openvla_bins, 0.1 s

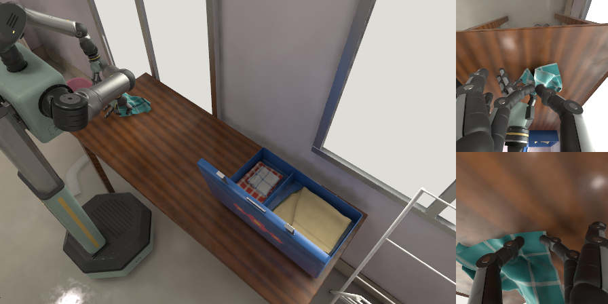R -603 -225 1958, -2 53 85, -99 9 -8, 25, tips 0 -22 145, 23 96 135, 0 20 147, -23 103 129. L -677 -390 1923, 23 74 63, 73 -56 39, 0, tips 0 15 144, 23 -78 145, 0 -2 146, -23 -77 145. Base. Camera 1452, 0 -60 -80

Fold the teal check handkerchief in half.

128 128 128 128 128 128 48 128 128 128 128 128 128 128 128 128 128 128 128 128 128 128 128 128 128 0 128 128 128 128 128 128 128 128 128 128 128 128 128 128 128
